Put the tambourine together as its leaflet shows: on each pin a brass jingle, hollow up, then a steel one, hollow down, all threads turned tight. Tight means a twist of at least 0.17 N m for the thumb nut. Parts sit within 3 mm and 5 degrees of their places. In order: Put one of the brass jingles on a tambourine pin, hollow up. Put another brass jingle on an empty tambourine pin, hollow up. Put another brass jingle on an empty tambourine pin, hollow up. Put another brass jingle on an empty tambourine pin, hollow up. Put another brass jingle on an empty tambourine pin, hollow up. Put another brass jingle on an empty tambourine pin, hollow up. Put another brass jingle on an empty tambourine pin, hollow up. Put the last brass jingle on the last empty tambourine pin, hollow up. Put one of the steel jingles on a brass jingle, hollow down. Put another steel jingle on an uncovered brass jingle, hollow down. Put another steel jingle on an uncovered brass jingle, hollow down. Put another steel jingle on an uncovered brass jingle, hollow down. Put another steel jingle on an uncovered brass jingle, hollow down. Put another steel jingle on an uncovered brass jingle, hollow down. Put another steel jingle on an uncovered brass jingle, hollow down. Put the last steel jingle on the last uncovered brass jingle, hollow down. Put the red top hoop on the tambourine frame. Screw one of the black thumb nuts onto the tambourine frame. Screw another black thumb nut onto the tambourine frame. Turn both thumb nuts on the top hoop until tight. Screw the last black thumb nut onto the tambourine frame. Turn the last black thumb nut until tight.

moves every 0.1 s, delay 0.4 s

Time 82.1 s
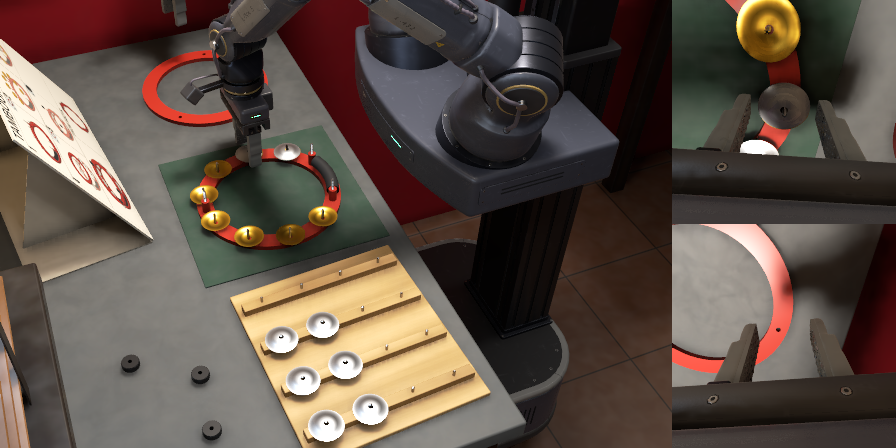C545 R421718607500600500444500583044e479606616 L460738532500600500458500591057e496622492

L506468488
L510468475
L514478461e524483469
L517491451e523489466
L519498446e523491466
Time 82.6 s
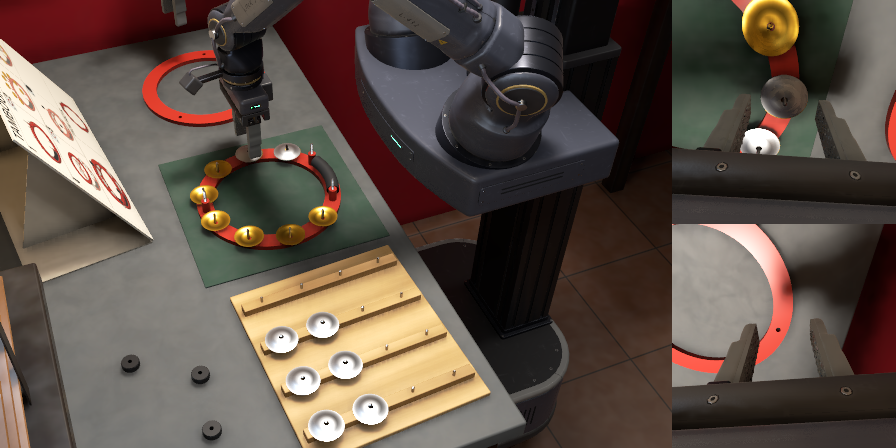C545 R421718607500600500444500583044e479606616 L461732531500600500458500591057e499619491

L520499447e524492469
L520500447e526493471
L520500447e526495473
L519500447e527496474
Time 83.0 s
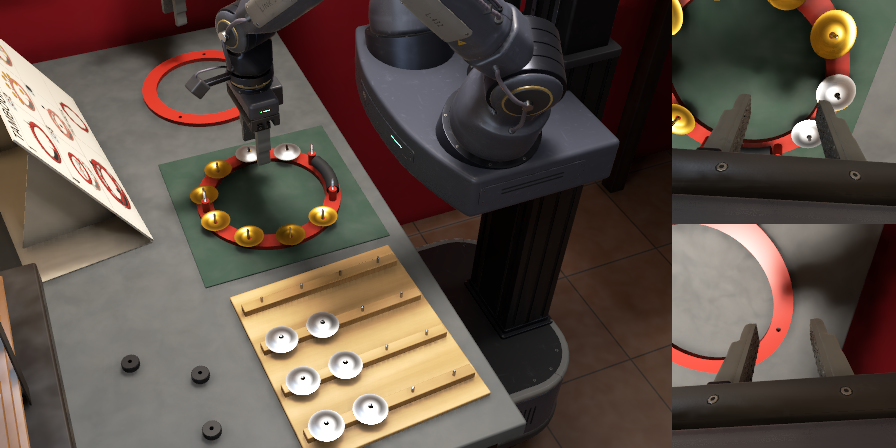C545 R421718607500600500444500583044e479606616 L466724514500600500458500591057e509612480

L519499447e527496476
L519500447e527497478
L519499447e527498480
L520500447e527499482
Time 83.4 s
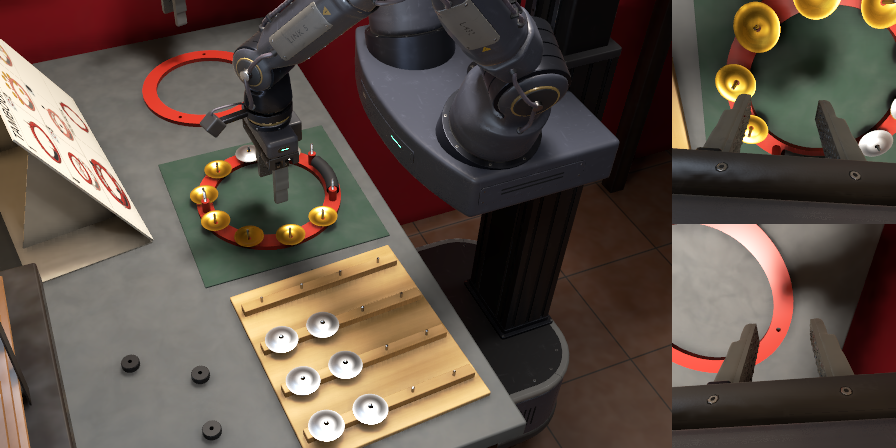C545 R421718607500600500444500583044e479606616 L474724492500600500458500591057e520609467

L519500448e525500484
L519500448e523501486
L518500449e520502487
L517503454e515504487
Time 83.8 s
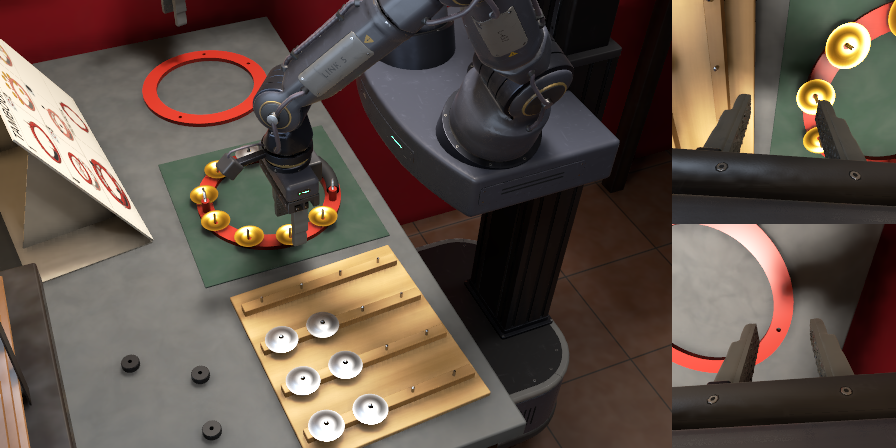C545 R421718607500600500444500583044e479606616 L482724470500600500458500591057e532607458

L515507461
L511512471
L506514482
L503510493
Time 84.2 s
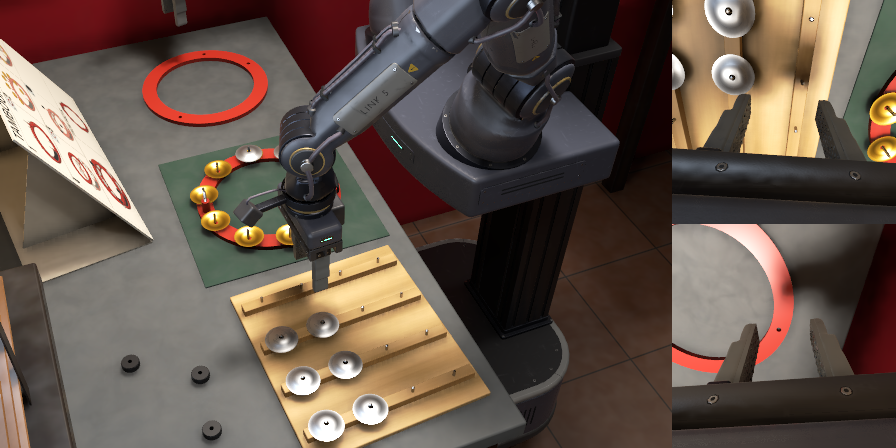C545 R421718607500600500444500583044e479606616 L490725449500600500458500591057e542608452

L502504498
hold
hold
hold
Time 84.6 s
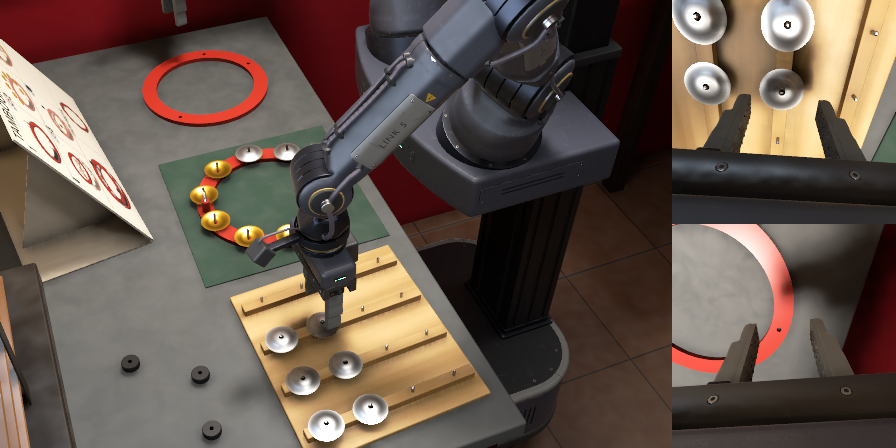C545 R421718607500600500444500583044e479606616 L493730438500600500458500591057e544611447

hold
hold
L500499501
hold
L501499501
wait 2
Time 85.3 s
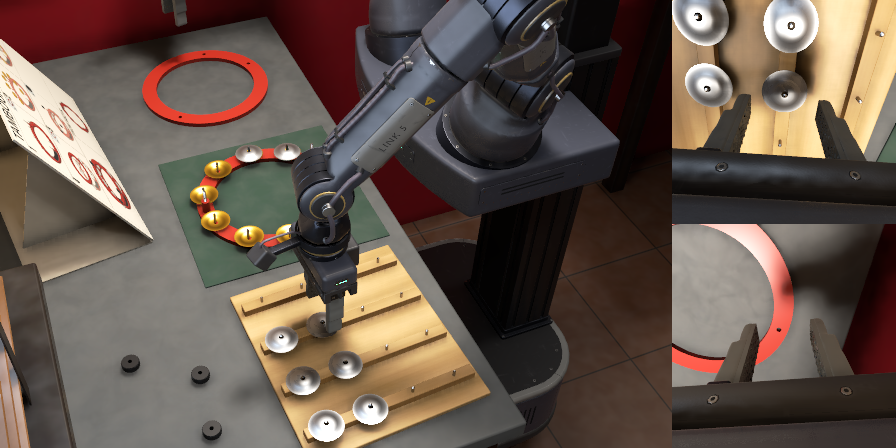C545 R421718607500600500444500583044e479606616 L494730438500600500458500591057e543611446

L500509500
L500518500500499501500
L500520500
L501515499
L501509500
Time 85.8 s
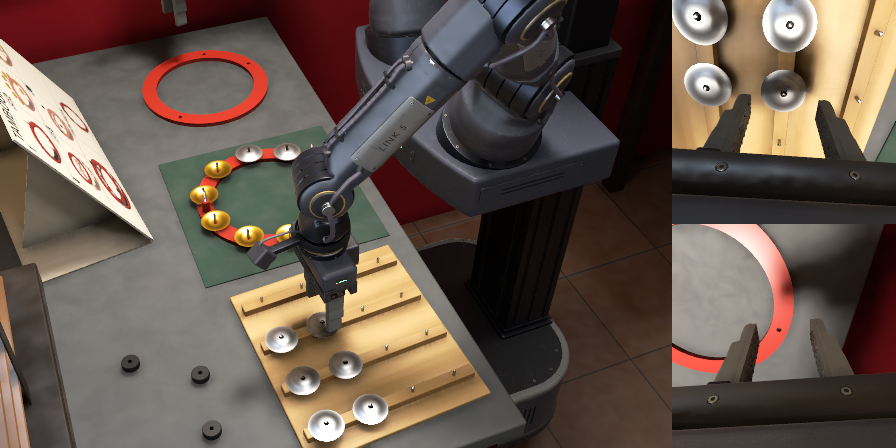C545 R421718607500600500444500583044e479606616 L494730438500600500458500591057e543611447

hold
hold
L501499500499500500483
hold
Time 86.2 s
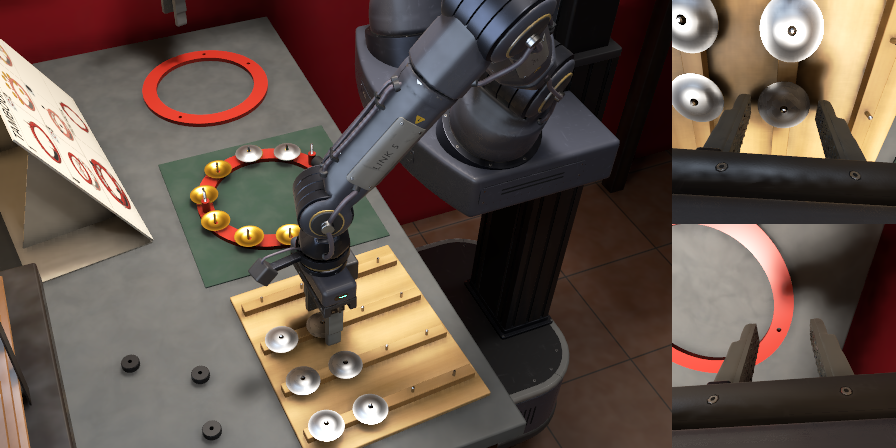C545 R421718607500600500444500583044e479606616 L493737438499600500458500591057e539615444

L500500501500500500500
hold
hold
L501499500
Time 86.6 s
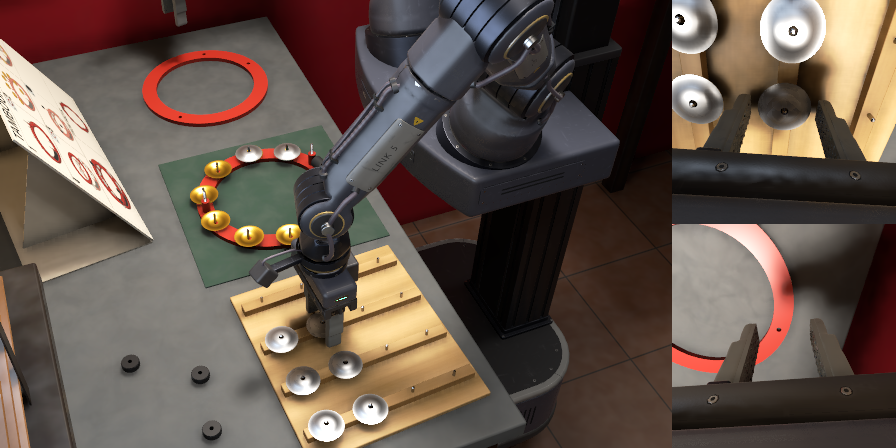C545 R421718607500600500444500583044e479606616 L493738438499600499457500591057e539615444

L501497500
L501486500
L500475502
L494466512
L487465525500499500500
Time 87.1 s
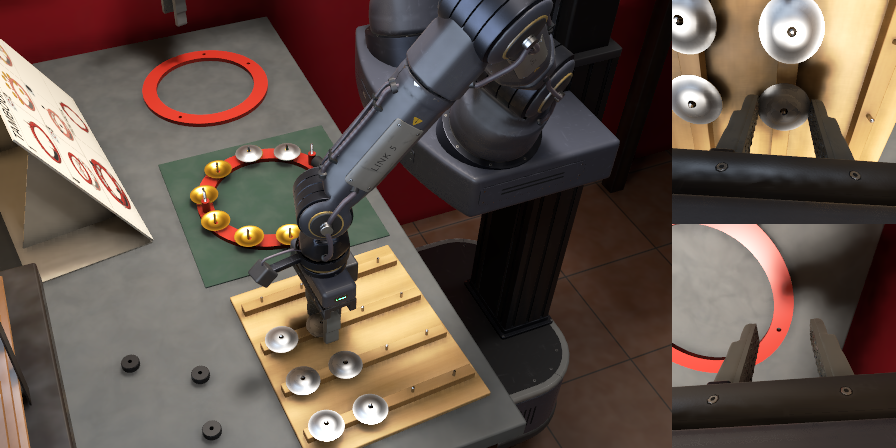C545 R421718607500600500444500583044e479606616 L493738438499600500457500591043e538615444

L480477538500498500500
L475490547500498500500
L472498551500498500500e473503510
L471500552500498500500
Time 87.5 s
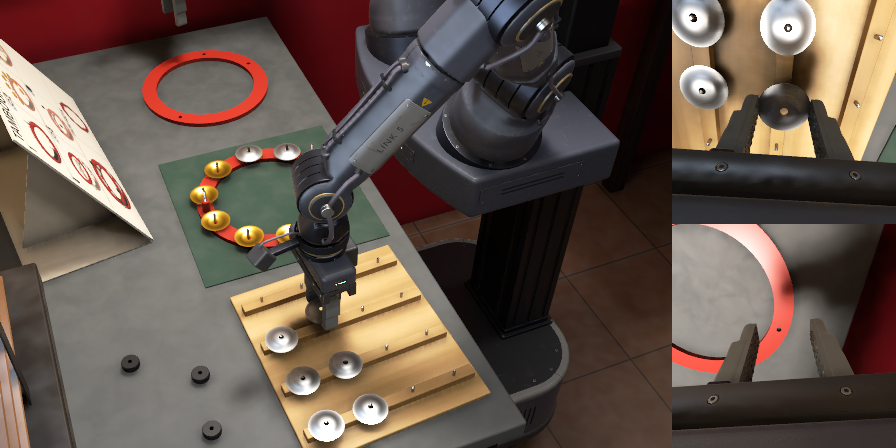C545 R421718607500600500444500583044e479606616 L492729440499600500457500590044e542610448

L472500552501498500500
L472500551
L472500552500498501500
L472500552500498500500
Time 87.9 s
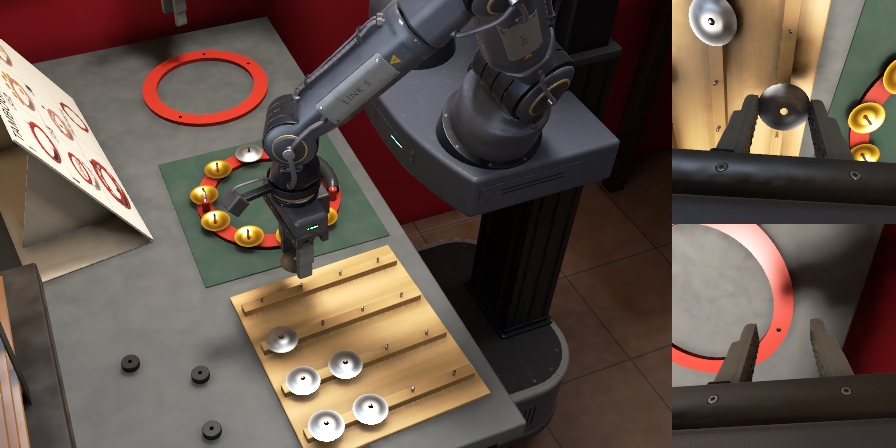C545 R421718607500600500444500583044e479606616 L484723455500600499455501589044e536608454

L473500551500498500500
L472500551
L473500551501498501500e470513525
L473500549501498501500
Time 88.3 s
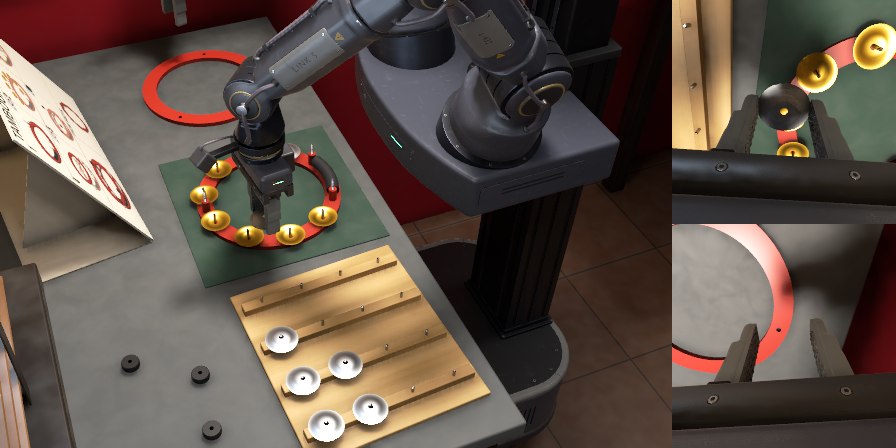C545 R421718607500600500444500583044e479606616 L470724479500600499452500588044e523610461

L475500546
L478500541500498500500
L483500533
L488500523500498501500
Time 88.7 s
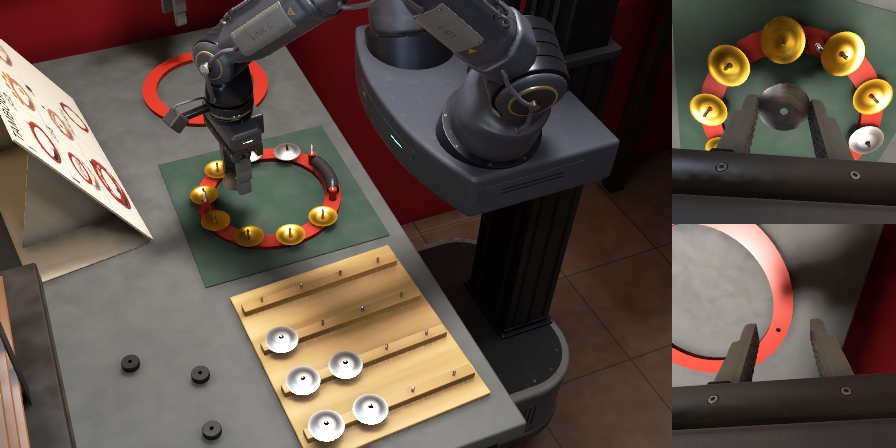C545 R421718607500600500444500583044e479606616 L458724500500600499450501587044e510614472

L493499513
hold
hold
hold
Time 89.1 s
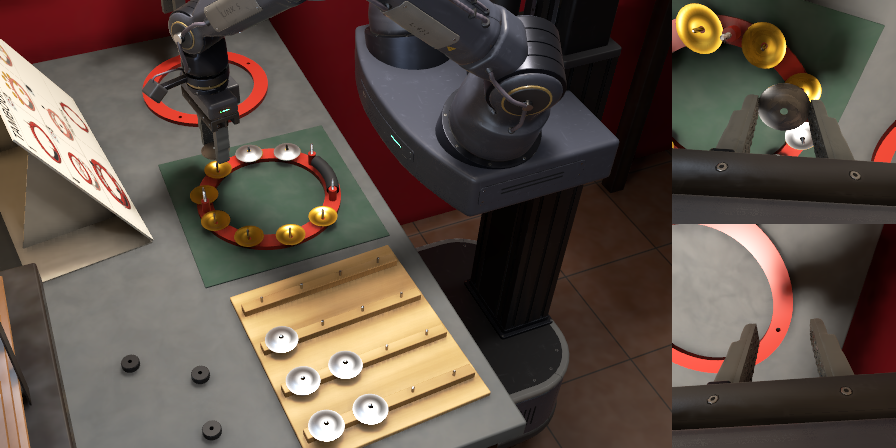C545 R421718607500600500444500583044e479606616 L449724516500600499448501585044e501618483

hold
hold
hold
L501500498
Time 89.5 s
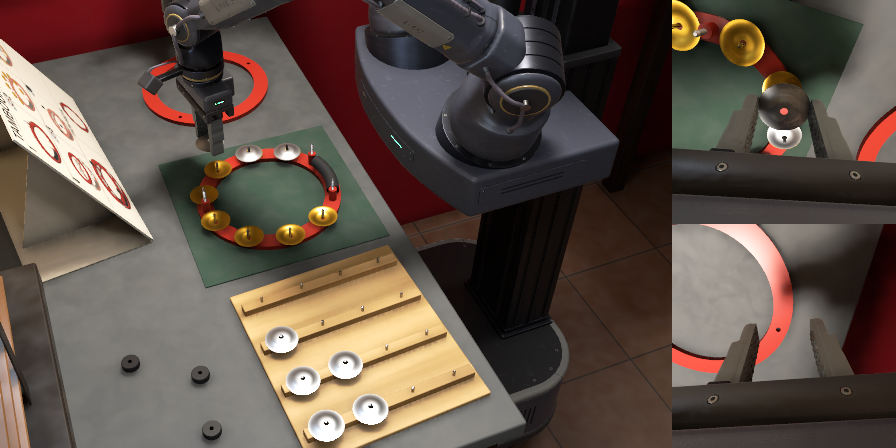C545 R421718607500600500444500583044e479606616 L446724521499600499447500585044e499619485

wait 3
L505508501
L507518503
L506525503
L504525501
